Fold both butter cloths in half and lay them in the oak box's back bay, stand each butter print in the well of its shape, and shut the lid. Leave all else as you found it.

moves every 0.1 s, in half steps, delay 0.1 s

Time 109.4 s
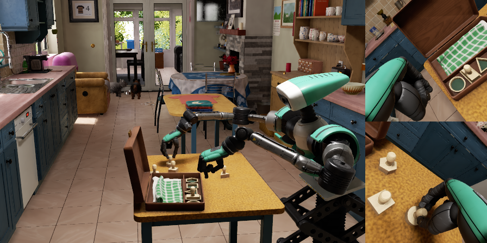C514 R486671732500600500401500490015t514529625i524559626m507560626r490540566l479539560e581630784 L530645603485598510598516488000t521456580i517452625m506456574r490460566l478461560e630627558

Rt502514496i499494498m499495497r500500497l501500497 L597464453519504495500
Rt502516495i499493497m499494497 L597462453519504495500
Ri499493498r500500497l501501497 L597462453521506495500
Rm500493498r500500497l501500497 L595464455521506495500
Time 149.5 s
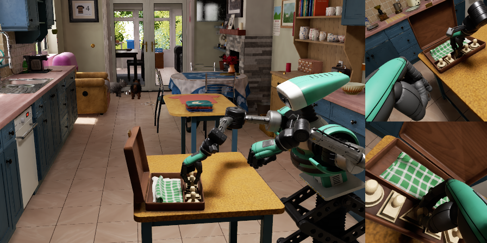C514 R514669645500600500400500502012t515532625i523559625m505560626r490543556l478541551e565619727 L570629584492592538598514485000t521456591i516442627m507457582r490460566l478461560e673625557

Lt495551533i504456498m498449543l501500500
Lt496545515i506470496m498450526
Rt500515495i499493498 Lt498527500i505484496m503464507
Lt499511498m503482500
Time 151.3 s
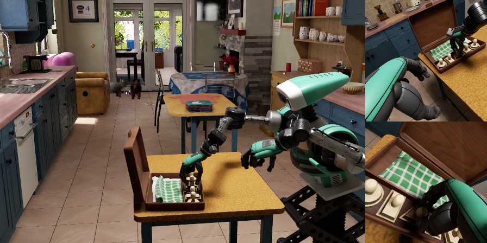C514 R514670645500600500400500502035t515522625i524571626m506572626r490542559l478539553e565619727 L570629584492592538598514485058t515491625i523419626m506417626r490460566l479461560e673625557

Rr500497504l500500502 Lt500499500i500501500m500502500r500499500l501500500
Rr500499505l500500502 Lr500500501l501500500
Lt500494500i500503500m500503500r500500499l500499500
Rl501500502 Lt500499500i500501500m500501500r499500500l499500500
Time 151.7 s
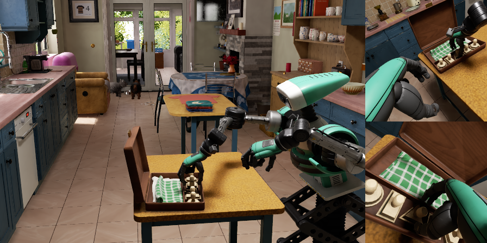C514 R514670645500600500400500502046t515516625i524577626m506577625r490540565l478539557e565619727 L570629584492592538598514485054t515489625i523420626m506420625r490460566l479461559e673625557

Rl501500502 L495498505500500502500t500499500i500499500m500499500r499500500
L484496514499498504500r500500501l500500501
R500492500 L465490529497496508500
R500478500 L442484547494494513500l501500500
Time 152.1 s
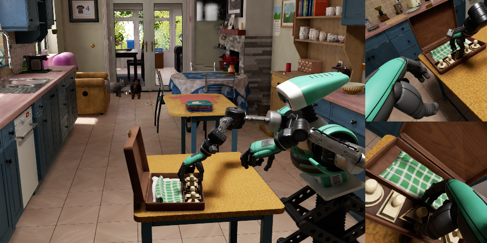C514 R514670645500600500400500502046t515516625i524577626m506577625r490540566l479539559e565619727 L569628585491592538598516486052t515487625i523420626m506420625r490460566l478461559e672625556

R502456502 L427480561491494517500
R501432506e506466503 L420478568491492519500
R507422521498496500500e504460523 L418478570491490521500
R518432552494492501500e502468571 L418476570491490521500
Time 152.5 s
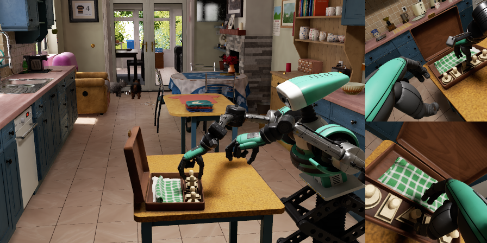C514 R514659646499600500400499502046t515516625i524577626m506577625r490540566l479539559e566613729 L552624598478592531596527490052t515487625i523420626m506419625r490460566l479461560e655625554

R527450581491490503500 L415476571491490521500
R532462599489488502500 L415476571491490521500
R533472605489486502500 L415478571491488521500e403490521
R533474605487486504500 L416478569491488521500
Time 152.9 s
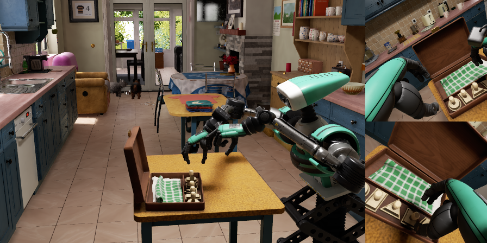C514 R519649662498600493400497494046t515516625i524577626m506577625r490540566l479539559e568611754 L534620613463590523592539494052t515487625i523420626m506419625r490460566l479461560e634624557

R535474605488486502500 L416476567491488521500
R535476607489484502500e559514623 L416478569491488519500
R535476607489484502500 L416480569491488519500
R535474605488486502500 L416478569491486521500
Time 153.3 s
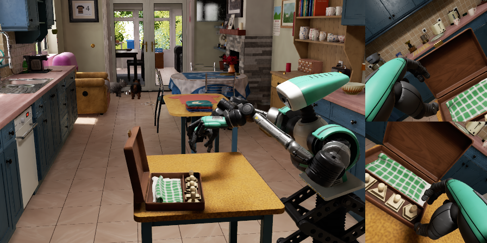C514 R526644684496599484402493483046t515516625i524577626m506577625r490540566l479539559e580615780 L515615627450586514586551498052t515487625i523420626m506419625r490460566l479461560e614621566

R533478605488486500500 L414480567491486521500
R531476604490484500500 L411482562491486519500
R533476605490484500500 L408484556491488521500e431488574
R535476605488484500500 L404488543492490523500e442494571
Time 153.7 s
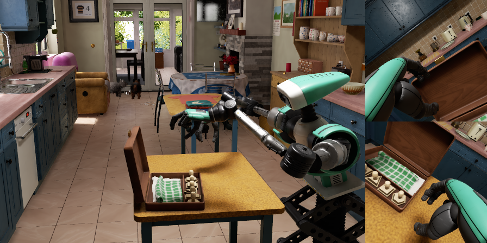C514 R533638706497597476404491474046t515516625i524577626m506577625r490540566l479539559e599621799 L497611641438579503579562502052t515487625i523420626m506419625r490460566l479461560e597619581

R535474605488484500500 L398492528494492525500e450504569
R533472605488484500500 L397498511496496526500e459512562
R532476603488484500500 L409504501498498522500e469516552
R530476600488486500500 L434504495499498518500e477514539
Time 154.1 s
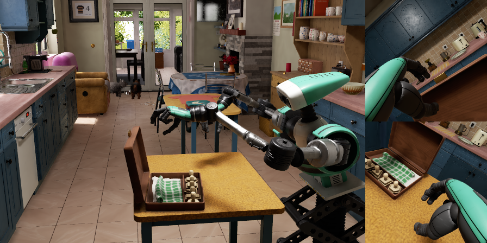C514 R541633727500594467408487464046t515516625i524577626m506577625r490540566l479539559e622625808 L475609646426567498567574502053t515487625i523420626m506419625r490460566l479461560e588620594

R526478587490488498500 L460502495
R520484562494490499500 L485500495499500506500
R512492536496494499500 L496500497
R504496515
